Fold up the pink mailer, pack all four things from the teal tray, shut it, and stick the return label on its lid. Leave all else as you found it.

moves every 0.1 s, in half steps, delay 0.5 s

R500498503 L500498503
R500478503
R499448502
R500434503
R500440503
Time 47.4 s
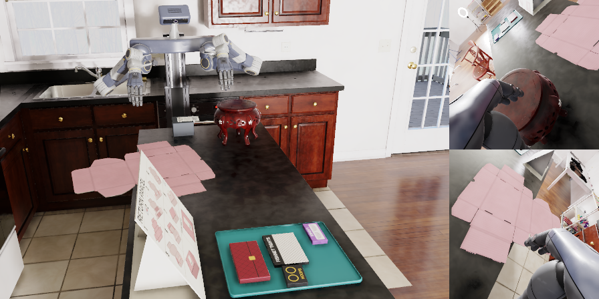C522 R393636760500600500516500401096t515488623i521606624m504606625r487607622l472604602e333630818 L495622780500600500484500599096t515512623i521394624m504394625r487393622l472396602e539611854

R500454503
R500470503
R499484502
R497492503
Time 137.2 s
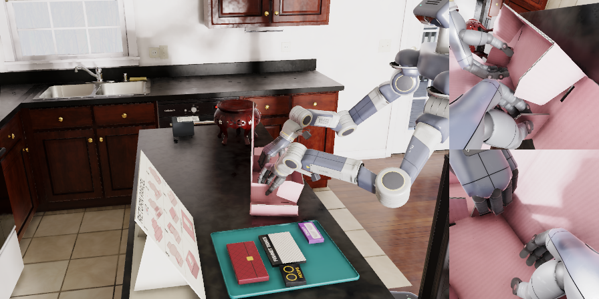C522 R548669625502600499403502477031t516529624i521577625m504572626r487574621l472575609e628643682 L538675587453588506488500401000t516457622i518445625m505445624r487446622l473446609e619636515

R509480523493550486500t500504500i500495500m500494500r500495500l500495500e478482489
R509480523493550486500t500504500i500495500m500494500r500495500l500495500 L503506497
R509480523494548485500t500504500i500495500m500494500r500495500l500495500 Li504518492m500507497
R509480523494548485500t500504500i500494500m500494500r500495500l500495500
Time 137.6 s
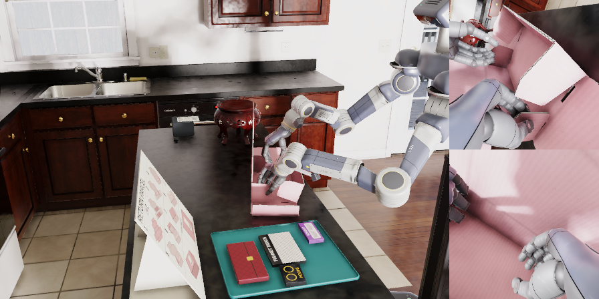C522 R550663630509599494401509510022t515531624i521571626m504565626r487568621l472570609e625641680 L538675587453588506488500401000t518457623i522445625m505446624r487447622l473448609e619635515

R508484525490548487500t500505500i500495500m500494500r500495500l500495500 Lt506472484i500519491r500501500
R508488525486546488500t500505500i500494500r500495500l500495500 Li492520490m500506498
R506494524479544491500i500494500r500495500l501495500
R502502523474542491500i500494500r500495500l501495500 Lt502473485r501502500l501500500
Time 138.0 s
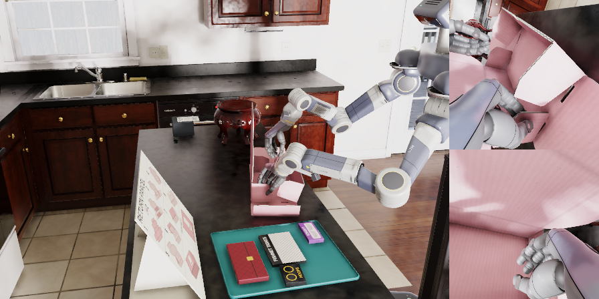C522 R552658636516597483416523550008t515537625i521564626m504556626r487561621l472562609e620637676 L538676587453588506488500401000t517456622i520444625m505446624r487447621l473448608e619636515

R501506524471542491500i500494500r500496500
R502506523470542493500t500507497i500496498m500498498e512512507
R503506521471542494500t501517493i499492496m501495497
R502504520471540494500t502520492i499491495m501495497 Lt502473485m501508496r500503499l500499500
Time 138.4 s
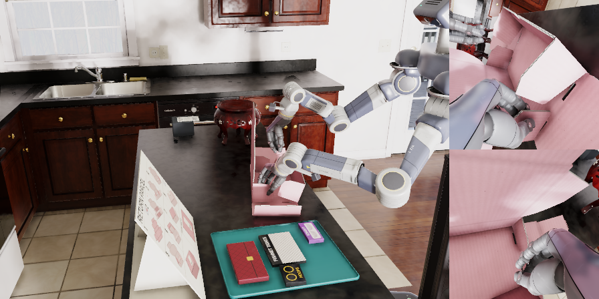C522 R553655640516593466441537572000t515542625i521557626m504551626r487555622l472556609e619637674 L539675587453588506488501401000t519456622i521444625m504446625r487447622l472448608e619636515

R502504520470540493500t502513495i499493497m500497498
R503506521471540494500t501503499i500497499m500499500
R504514517475534495500t500501500i500498500
R501520511481526495500t500501499m500499500
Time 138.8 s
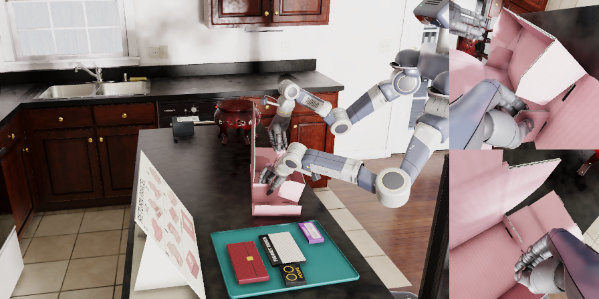C522 R553656644507583444466554576000t515544624i521553626m504550625r487551622l473553609e621639675 L539675587453588506488501401000t519456622i521444625m504446625r488447622l473448608e619636515

R501524506490516497500
R499524502
R497520500 Lt501473486
R496514499
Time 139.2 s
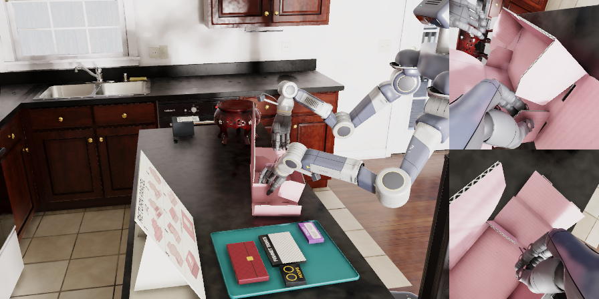C522 R553656648491568428491572569000t515545624i521555626m504550625r487551622l473553609e625643675 L539675587453588506488501401000t519456622i521444625m505446625r487448622l473447608e619636515

R493516499
R489520501
R486522501
R486524501t500504499i499497498
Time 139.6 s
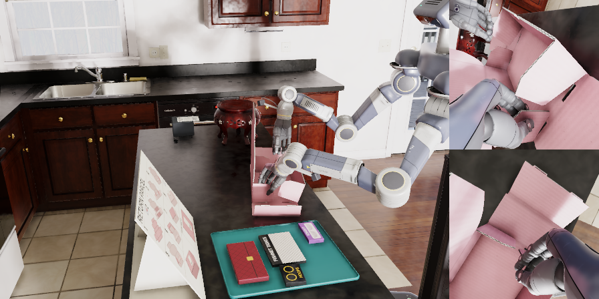C522 R552662649485563424499577564000t515544624i521554626m504550625r488549621l473553609e628646674 L539675587453588506488501401000t518456622i521444625m505446625r487448622l473447608e619636515

R489526501i499497499
R493526499
R500526500 Lt500473485
R503528500i500499499
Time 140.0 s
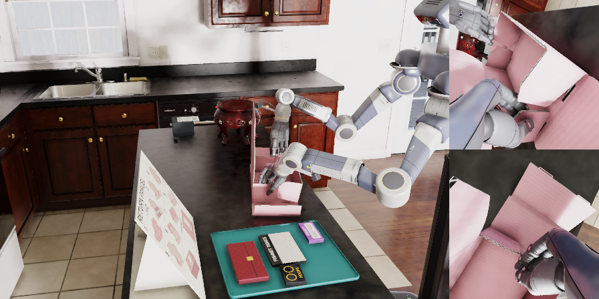C522 R549664649485563424499577564000t515544624i521554626m504549625r489544618l473553609e627646674 L539675587453588506488501401000t518456622i521444625m505446625r487448622l473447608e619636515

R501528498
hold
Rt500505498
Rt500505498
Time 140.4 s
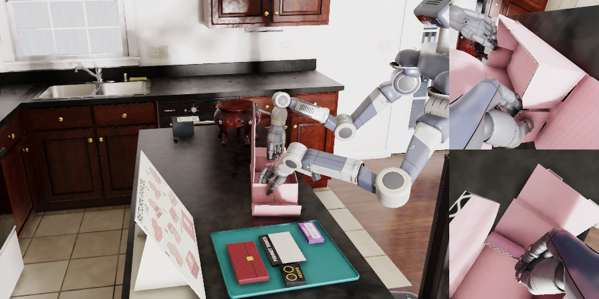C522 R546667649485563424499577564000t515543624i521553625m504548624r489542617l474549608e626645674 L539675587453588506488500401000t518456622i521444625m505446625r487448622l473447608e619636515

R503524497t500505498i501503501
R504514495500494500500t500504498
R504502495500490500500 Lt500474486r501503499
R504492495502488501500l498505502
R505486497502490501500
R500490497
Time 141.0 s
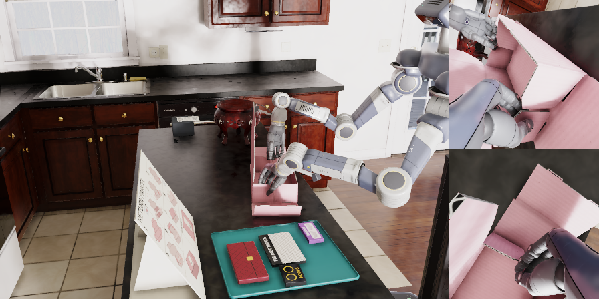C522 R546668650485563424499577564000t514541624i521550624m504547624r489540616l474547607e626645674 L539675587453588506488501401000t517456622i521444625m505446625r487448622l473447608e619636516

R493496499499496502500
R487500500
R487502500
R493510499t499503500 Lt499474486
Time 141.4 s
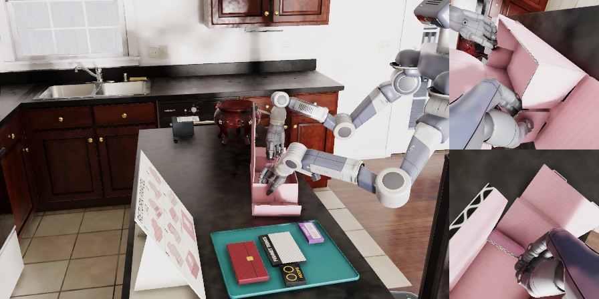C522 R546666649490564423495577564000t515543623i522554625m504549625r488546619l473552609e625644674 L539675587453588506488501401000t518456622i521444625m505446625r487448622l473447608e619636515

R498520499i500499500
R501528498
R501534498e507506504
R501534498501500498500
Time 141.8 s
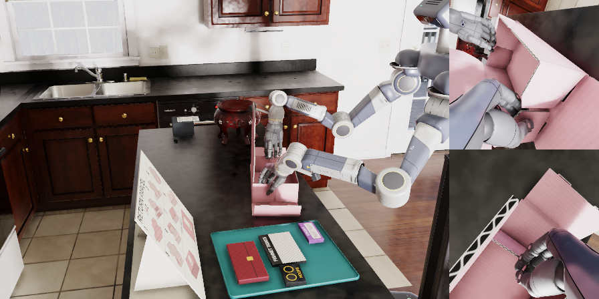C522 R544666649491563423494577564000t515543623i522554625m504549625r488550621l472553609e624642674 L539675587453588506488501401000t518456622i521444625m505446625r487448622l473447608e619636515

Rt500505498
Ri501507502
hold
L498504499t498480490i499517493m500506497r500502499
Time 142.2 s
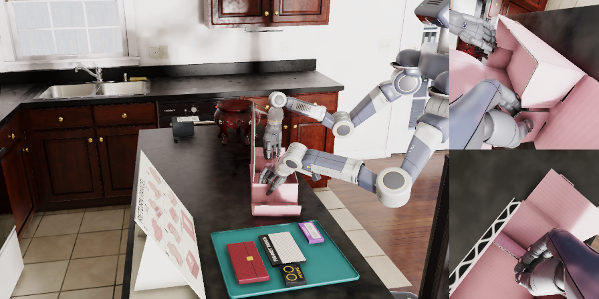C522 R544667649490563423493577564000t514540625i521548623m504547624r488546619l474550608e624642674 L539675587453588506489500401000t517456622i521444625m505446625r487448623l473447608e619636516

Rt500506498 L501498496t499493497i500506498m500502499r500501500
L501490493t500501500i500499500m500499500r500499500l500499500
Rt500506498i501509503m500505502 L499488494t500502500i501498500m500498500r500498500l500498500
R504528498 L498490496t500503500i500497500m500497500r500497500l500498500
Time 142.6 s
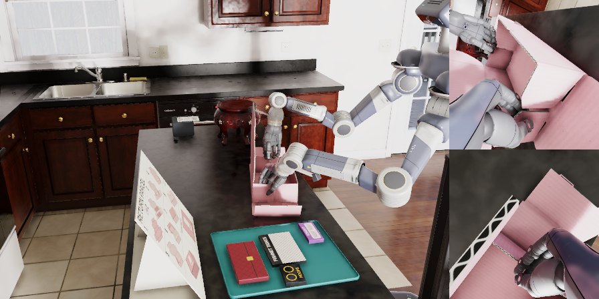C522 R543668649490564423493576564000t513539625i521546623m504545623r489545619l475549608e624642674 L539675587453588506489500401000t517456622i521444625m505446625r487448623l473447608e619636516

Rt500505498m499505502 L497492497t500504500i500497500m500497500r500496500l500495500
Ri502509503 L498488499t500506500i500497499m500496499r501493499l500493500e495490493
Rt499505498i502510503 L503462500503494497500t499512501i500491499m500491499r501491499l499491501e494480485
L510434498504484493500t499511502i500493500m500493500r501493499l500491501
L514436493507472488500t499508501i500496500r500494499l500492501
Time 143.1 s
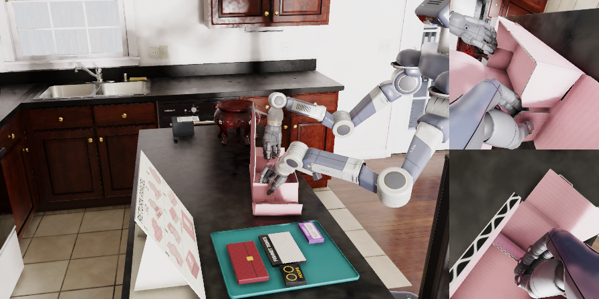C522 R543668649490564423493576564000t513538625i521546622m504545623r489545619l475549608e623642674 L540674586454588506488500401001t517458623i520441626m504443626r487445623l473446608e619635515

Rt499505498 L515452489511462483500l500495500
Rt499504498i502511503 L513464487514456480500t499502500i500501500
L511470483515452479500t499495500i500503500m500504500r500504500l500505500
Rm499505502 L510478482514448480500t500496500i500504500m500505500l500505500
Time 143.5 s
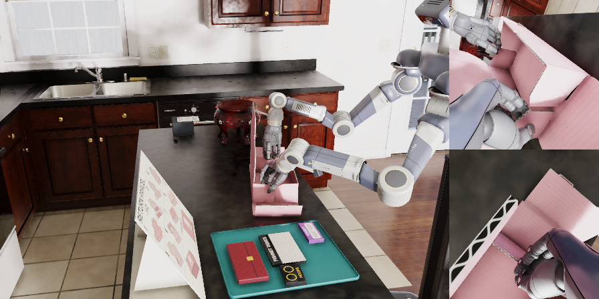C522 R543668649490564423493576564000t513538624i521546622m504545623r489545619l475549608e623642674 L540668585455589505492502400018t516467623i521434625m504435625r488436622l473437609e619631512

L508484481511448483500t500496500i501504500m500505500r500505500l500505500e513500487
Ri502512504 L504490477510446485500t500497500i501504500m500505500r500505500l500505500e512500489
Rt499504499 L501494474509446486500t500497500i500504500m500505500r500505500l500505500
L501496474507446485500t500497500i500504500m500505500r500505500l500505500
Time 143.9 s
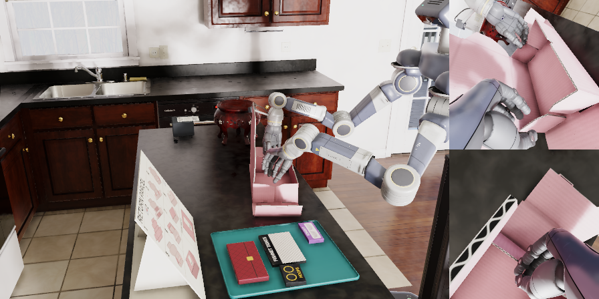C522 R543668649490564423493576564000t513538624i521545622m504545623r489545619l475549608e623642674 L544657582465594501523509403025t515473624i521432625m504433625r488432621l473431609e622631508

L499496476506446487500t500496500i500504500m500505500r500505500l500506500
Rm499505502 L499496476507446488500i500504500m500505500r500505500l500506500
Ri503513504 L499496473507446488500t500496500i500504500m500505500r500505500l500505500
Rt499503498 L500498472507446488500t500496500i500505500m500504500r500504500e492498506
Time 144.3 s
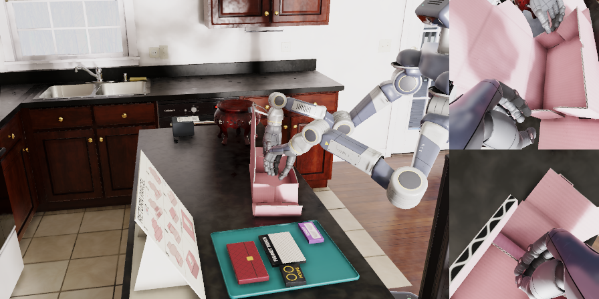C522 R543668649490564423493576564000t513538623i521545621m504546623r489545619l475549608e623642674 L546654577478597498560512421014t515467624i521438625m504440625r488439622l473438609e625632506

Rt499503499 L499498473507446488500t500496500i500505500r500503500
L499498473509446486500t500496500i500505500
L496500473511446483500t500498499i500502499m500501499
Rm500504502 L493506474514448483500t501487495i499507497m500504498
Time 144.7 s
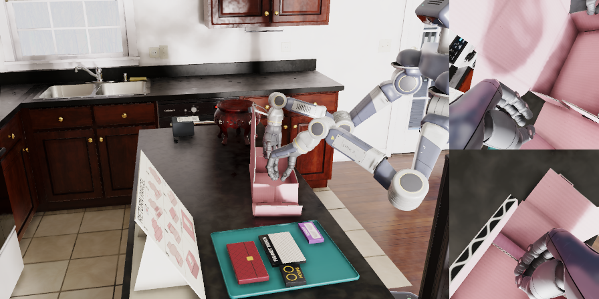C522 R543668649490564423493576564000t513538623i521545621m504546623r489545619l475549608e623642674 L547653571487599497585509449005t515464624i521442625m504445626r488445622l472445610e625633507

L492508475518452484500t503476489i499513494m500507496e492502509
L492510472521452484500t503474488i499514494m500507497e496502507
Rm500503502 L492510472521452484500t502484493i499510496m500504498e495504509
L492512475521452484500t501495498i497505498m500501500e497506510
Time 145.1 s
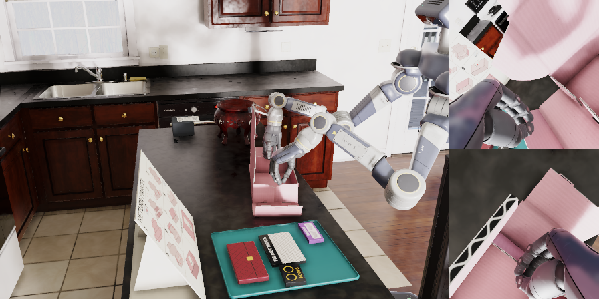C522 R543668649490564423493576564000t512538623i521545620m503547623r489544618l475548607e623642674 L547652564499600501600501493000t515459624i521447626m504449626r488449622l473447609e622634510

L492512475521452484500t500503501i497501500m500499501e497506510
L492512472521452484500t500503500e498504509
L493512474521452484500i500502499e496504507
L495512475521452484500
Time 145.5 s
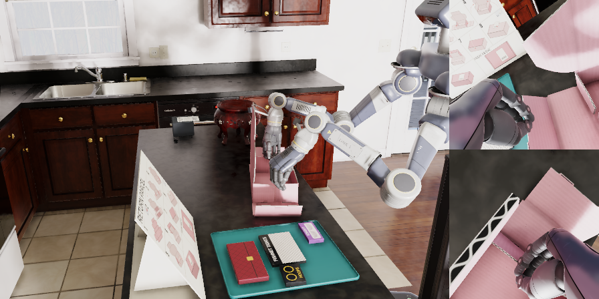C522 R543668648491564423493576564000t512538623i521545620m504547623r489544618l475548607e623642674 L546654558508598518594487530000t515453622i524448625m504452624r488449622l473447609e621635512

L495512475521452484500
L495512472521452484500t500499500
L496512473523452482500
L495514475521452484500
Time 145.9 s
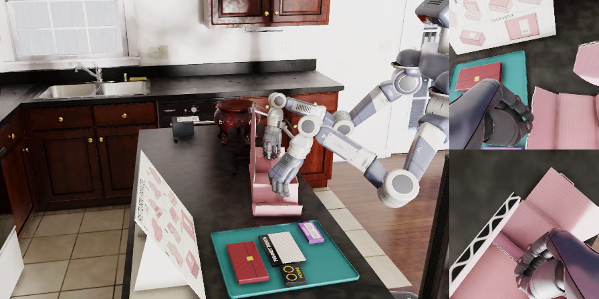C522 R543668648491564423493576564000t512538623i521544620m504547624r489544618l475548607e623642674 L545656552510592538575468558000t515457623i521447626m504451625r488449622l473447609e621636514

Rm500502501 L495518478520456485500i500502500
L497530485519466487500e507508504
L498546493519476490500t500499500e513514503
L498560499515488494500i499502499
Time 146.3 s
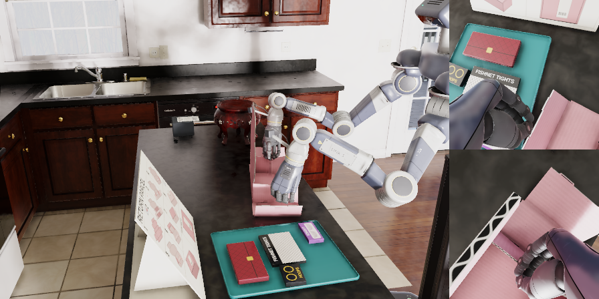C522 R543668648491564423493576564000t512538623i521544620m504547624r489544618l475548607e623642674 L544658546503583556544449574000t515457623i522447625m504451625r488449622l473447609e620637516

L499566504511498499500t501498500i499503499
L498552506508500499500
L499534504506500499500
L499516504
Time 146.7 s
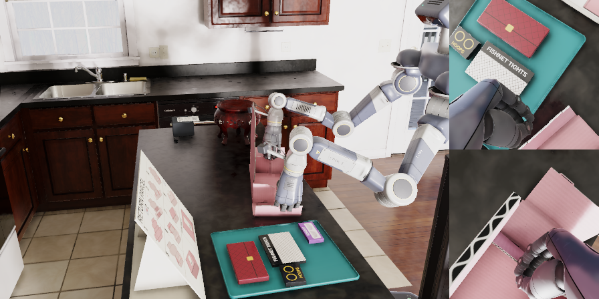C522 R543668648491564423493576564000t512538623i521544620m504547624r489544618l475548607e623642674 L543664542493573568515434573000t515457623i522447626m504451625r488449622l473447609e622640517

Lt500499499i500502499
hold
hold
hold
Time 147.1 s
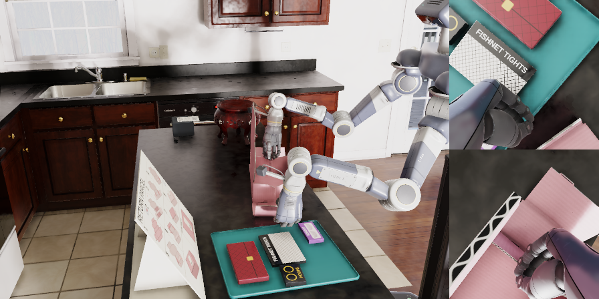C522 R543668648491564423493576564000t512538623i521544620m504547624r489544618l475548607e623642674 L543676543492567574511427567000t515457623i521447626m504451625r488449622l473447609e625644519

hold
L497502503t500498500i499503499
L496502505
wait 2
Li500502499m500500499
hold
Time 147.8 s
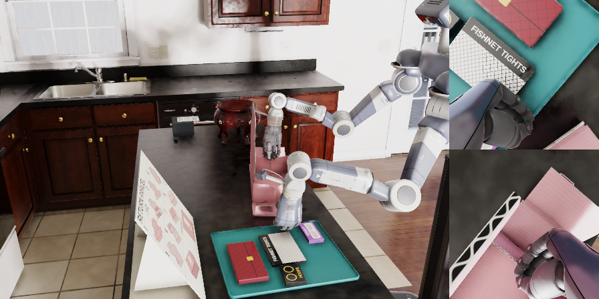C522 R543668648491564423493576564000t512538623i521544620m504547624r489544618l475548607e623642674 L543677543492566574512427567000t515457623i522447625m504451625r488449622l473447609e625644519

L501506511t500499499
L503516528494498501500
L503520544489498501500
L502518551482498500500t500499500
L502516548477496499500
L501514545474496499500m500499501e487498515
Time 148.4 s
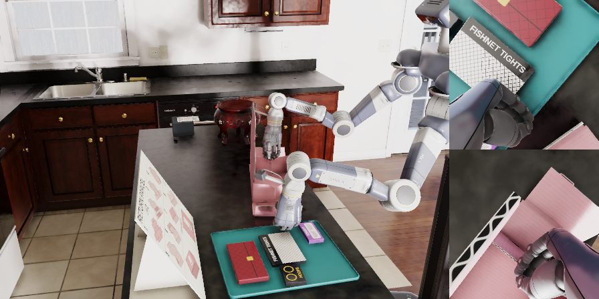C522 R543668648491564423493576564000t512538623i521544620m504547624r489544618l475548607e623642674 L542677543492566574512427567000t515457623i521447625m504451625r488449622l473447609e625644520

L502514541480498499500t500497499i500503499
L500514534t500496499m500498501
L501512524498500499500i500504499m500498501
L502506517t500497499i499503499
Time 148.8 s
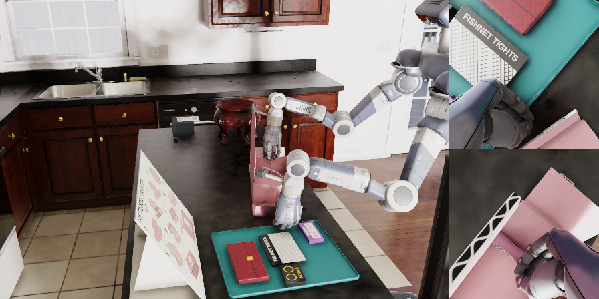C522 R543668648491564423493576564000t512538623i521544620m504547624r489544618l475548607e623642674 L543681552491574567511434574000t515457623i521447625m504452624r488450621l473447609e624646524

L501498514
L500490513m500498501
L498484512504500501500t500498499i500502499m500498501r500499500l500499500
L498480512509502505500t500504500i500499500m500495501r499496500l500496500
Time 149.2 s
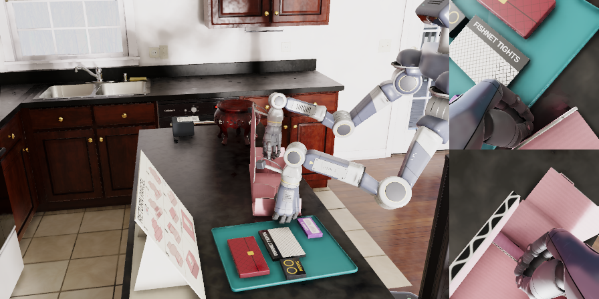C522 R543668648491563423493576564000t512538623i521545620m504547624r489544618l475548607e623642674 L543682557489581557510443582000t515457623i522447625m504454623r488451621l473447609e622645526

L500476513514502509500t500511501i500492500m500489501r500492500l500493500
L499470520518502510500t500515501i500488501m500491500r500488500l500490500
L499476520515502507500t500516502i500492500m500491500r500491500l500494500
L498488514t500516503l500494500
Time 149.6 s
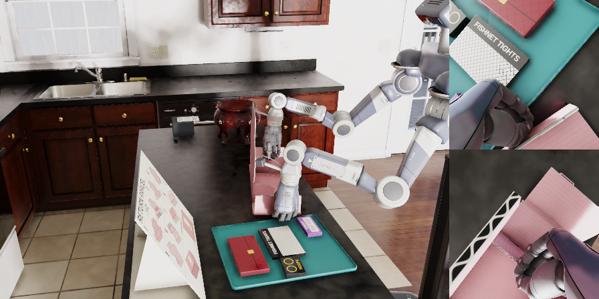C522 R543668648491564423493576564000t512538623i521544620m504547624r489544618l475548607e623642674 L543680560490581558510443582000t515456623i521447626m504451625r488449622l473447609e621645526

Lt500514503r500498500
Lt500511503
hold
Lt500508502
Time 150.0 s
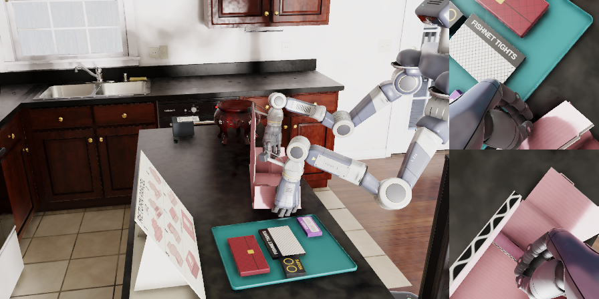C522 R543668648491564423493576564000t512538623i521544620m504547624r489544618l475548607e623642674 L543674562485574566514435575007t515461622i521438626m504441625r488440621l473439609e624647526

hold
hold
Lt500505501
L500502513500502500500t500509501i500497500m500496500r500497500l500496500
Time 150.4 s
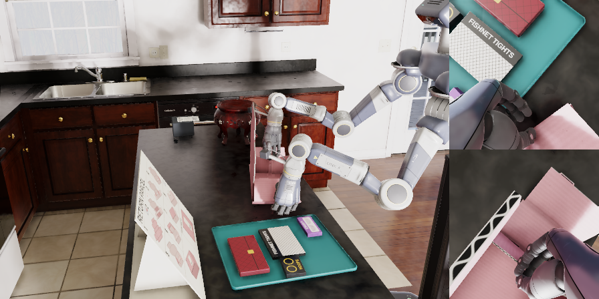C522 R543668648491564423493576564000t512538623i521544620m504547624r489544618l475548607e623642674 L543673563485572567515434574019t515470624i521437626m504437625r488436621l473434609e624647526

L498492524506504499500
L498484537510504498500t499512501i500495500m500495500r500495500l500495500
L498484546511504499500t499510500
L499486548511502499500t499508500i500496500m500497500r500496500l500496500e491496508
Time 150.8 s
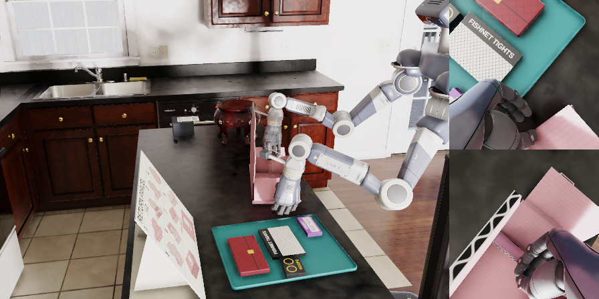C522 R543668648491564423493576564000t512538623i521544620m504547624r489544618l475548607e623642674 L543673563485572568515434574020t515472625i521437626m504437625r488436621l473434609e624647526

L499488551511502499500t500504499m500498500e490496509
L499490551508502499500e488496514
L499492554t500499500
L500496557496500502500t500498500i500502500m500501500r500502500l500502500
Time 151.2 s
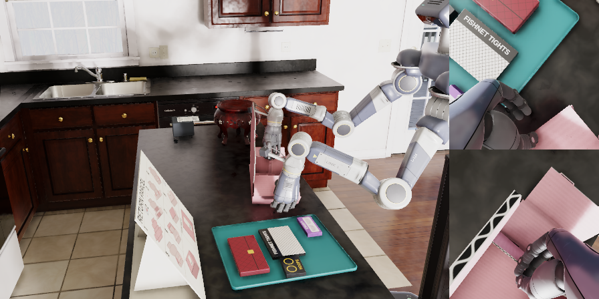C522 R543668648491564423493576564000t512538623i521544620m504547624r489544618l475548607e623642674 L543669567487568572516430570032t515479625i521432626m504432625r488432621l473430610e622646528

L499500551484496507500t501489499i500505499m500503499r500506500l500507500
L498506540471494510500r500506500
L497514531461490512500
L497520526454488511500t500493499i500503500m500503500r500501500
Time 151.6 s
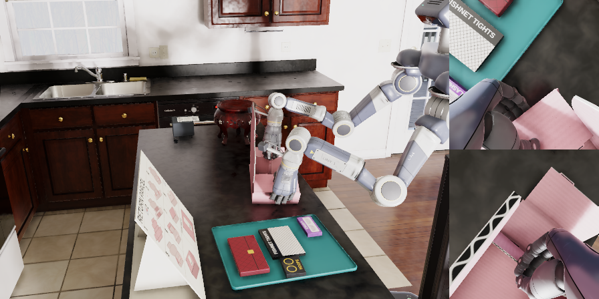C522 R543668648491564423493576564000t512538623i521544620m504547624r489544618l475548607e623642674 L543666578488563577517425564041t515485624i521428626m504429625r488429621l473427610e619645530

L497522526451486512500e471480535
Ri503514505 L498526524450484513500r500501500e471480541
L499526517453482513500e476484545
L498526512460484511500
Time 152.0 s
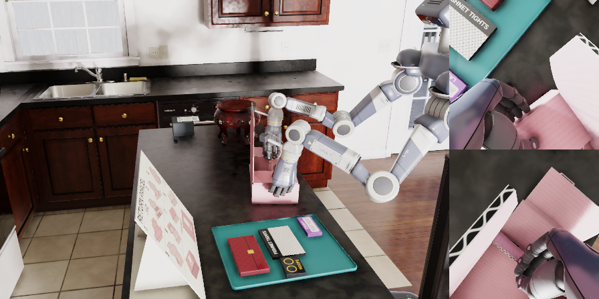C522 R543668648491564423493576564000t512538623i521545620m504547624r489544618l475548607e623642674 L543666586483571569518434573036t515481624i521431625m504430625r488434621l473432610e617644534

L496524505472490505500t500495500i499505499m500503500r500502499l500502500
L495522496482492500500t500494499m500504499
L495520493486494501500t500493499i500506499m500504499r500502499l500502500
L498516493486494501500t500492499i500506499m500504499r500500501l500502500
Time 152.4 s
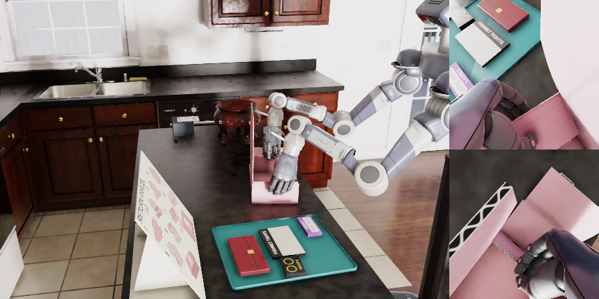C522 R543668648491563423493576564000t512538623i521545620m504547624r489544618l475548607e623642674 L542670588468589532513470595030t515477624i521432625m504432625r487434622l473433610e610639544

L499514489483492502500t500491499i500506499
L497514485477490502500t500494499i500503499m500501500r500499500
L497512482477490502500t500499499i500499500m500499500r500501499l500499500
L497512482480490502500i500497500l500499500
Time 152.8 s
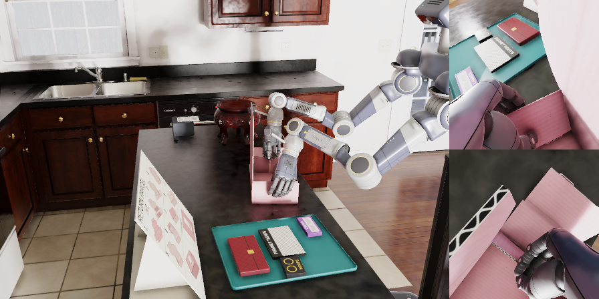C522 R543668649491563423493576564000t512538623i521545620m504547624r489544618l475548607e623642674 L542674588463592514507488599025t515474624i521435625m504434625r487435621l473435610e608638548

L495512481482490503500t500499500i500496501m500497500r500499500l500498500
L495510481482490503500r500499500
L498508480480490502500t500497500i500497500m500497500r500497500l500497500
L497508482480490502500t500499499i500491500m500492500r500492500l500492500
